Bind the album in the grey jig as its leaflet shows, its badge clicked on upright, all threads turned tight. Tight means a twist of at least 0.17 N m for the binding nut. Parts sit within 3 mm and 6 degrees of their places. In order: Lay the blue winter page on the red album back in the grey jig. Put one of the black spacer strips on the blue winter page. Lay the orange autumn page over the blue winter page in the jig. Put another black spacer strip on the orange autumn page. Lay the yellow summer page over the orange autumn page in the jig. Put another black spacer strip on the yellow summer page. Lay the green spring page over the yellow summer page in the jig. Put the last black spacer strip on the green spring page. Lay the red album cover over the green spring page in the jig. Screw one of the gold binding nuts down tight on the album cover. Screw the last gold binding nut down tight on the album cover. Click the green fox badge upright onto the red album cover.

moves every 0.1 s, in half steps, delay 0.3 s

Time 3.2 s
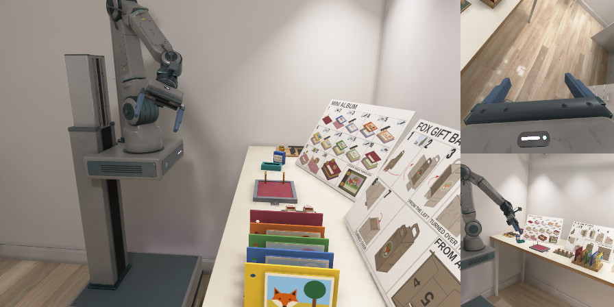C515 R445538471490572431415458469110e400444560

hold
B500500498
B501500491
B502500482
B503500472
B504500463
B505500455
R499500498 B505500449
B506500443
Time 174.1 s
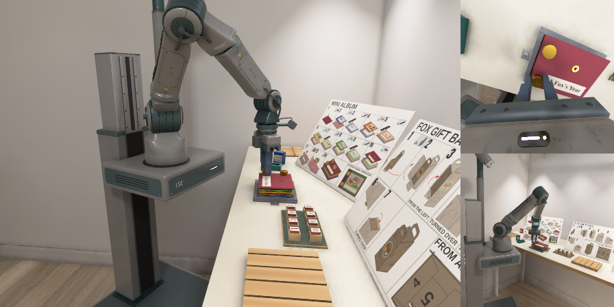C515 R530583489501600500528500404023e472470450

R499504498499596503500
R499502498499596503500
R499502498500596500500
R499502498498596501500
R499502498499596503500
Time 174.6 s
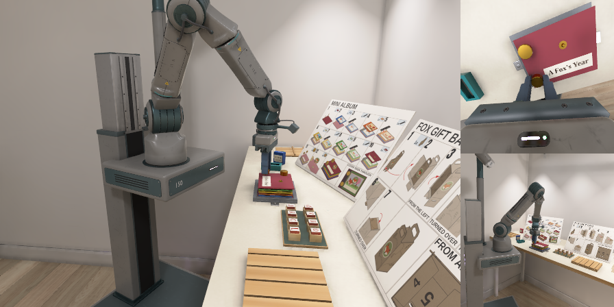C515 R530583489500600500454500411023e474463460

R499504498498596501500
R499502498498594501500
R499502498499594503500
R499502498499596503500
R499504498498596501500
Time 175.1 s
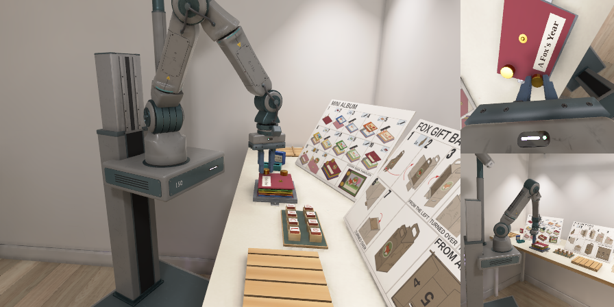C515 R530583489500600500402501481023e475457472

R499502498498594501500
R499502498499594503500
R499504498499596503500
R499504498498596501500
R499502498498594501500
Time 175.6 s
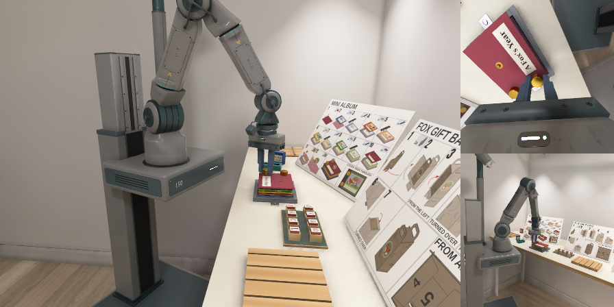C515 R529583489500600500430500571023e477454483

R499502498501594502500
R499502498500596500500
R499504498498596501500
R499504498499594503500
R499502498499594503500
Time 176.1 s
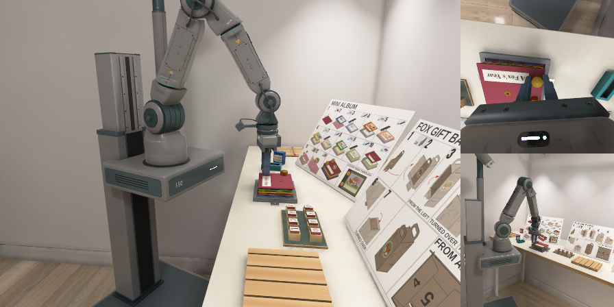C515 R529583489500600500503500600023e479452489

R499504498498596501500
R499504498498596501500
R499504498499594503500
R499504498499594503500
R499502498498596501500
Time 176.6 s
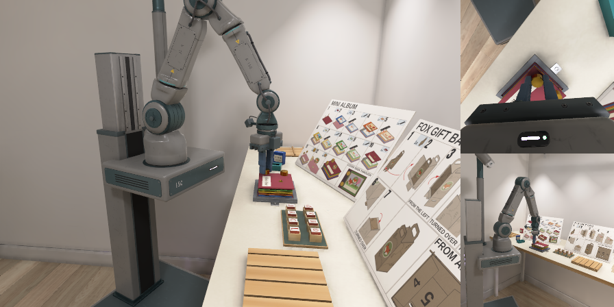C515 R530583490501600500580499560023e480452496

R501504497498596501500
R501504497501594502500
R501504497500594500500
R499504498498596501500
R499504498499596503500
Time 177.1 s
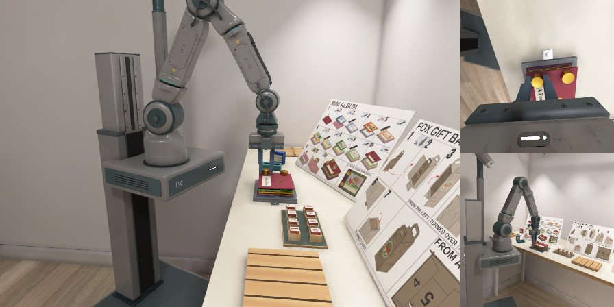C515 R530583490500600500597500475023e482452502

R499504496499594503500
R499504496498594501500
R499504496498596501500
R499502496498588501500
R499502498498554501500
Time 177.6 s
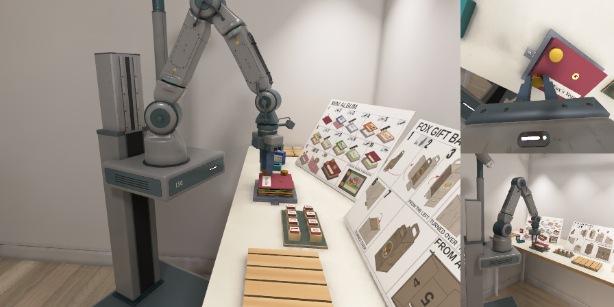C515 R530583489500600500541500409023e483452508

R499502498499520503500
hold
hold
R499502498500454500512
R499502498500408500500
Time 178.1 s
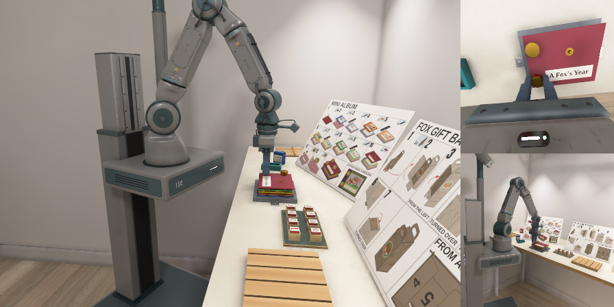C515 R530583489500600500481500402023e485453512

R499502498500390500500
R500500500500390500500
R498498501500392500500
R500498500502392499500
R500500500502392499500
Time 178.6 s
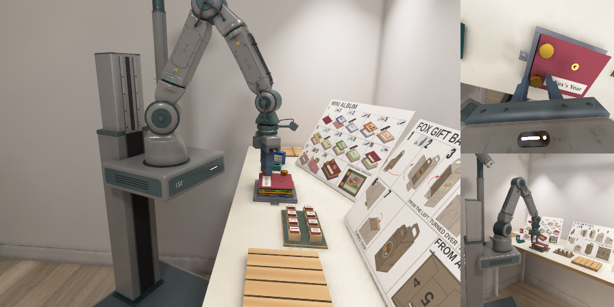C515 R530583489500600500544500410035e484452507

R500500500500392500500
R498500501500392500500
R500500500500390500500
R500500500502390499500
R500498500502392499500
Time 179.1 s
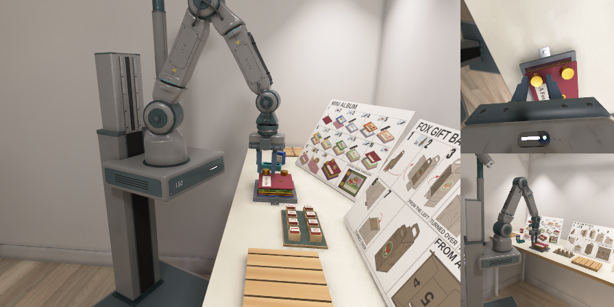C515 R530583489500600500598500481035e482452502

R498498501500392500500
R500500500500392500500
R500500500500392500500
R500500500500392500500
R498500501500392500500
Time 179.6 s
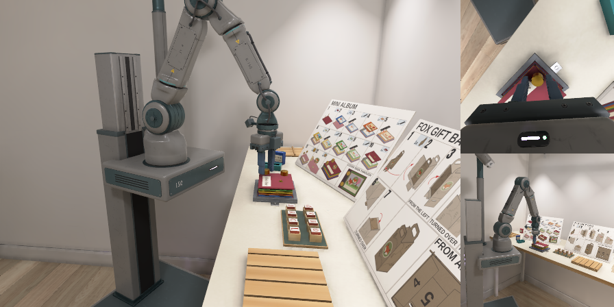C515 R530583489501600500567500574035e480452496

R500500500500392500500
R500498500502392499500
R500498500502392499500e491506463
R499500498500392500500
R499500498500392500500
